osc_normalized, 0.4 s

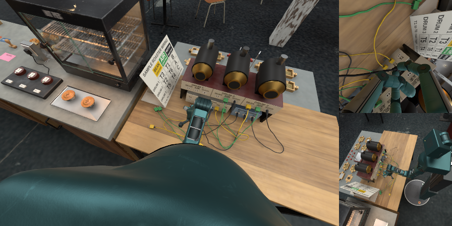R 534 39 147, 64 27 -72, 66 28 69, 21, tips 0 29 104, 11 7 148, -11 7 148. Base. Head 19 60. Camera 92 22 852, 47 16 -87, 33 -94 0

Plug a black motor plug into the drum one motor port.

[0.317, -0.210, 0.032, 0.002, 0.003, -0.485, 0.92, 0.000, 0.000, 0.000, 0.000, 0.000, 0.000, 0.000, 0.000, 0.000, 0.000, 0.000, 0.000, 0.000, 0.000]
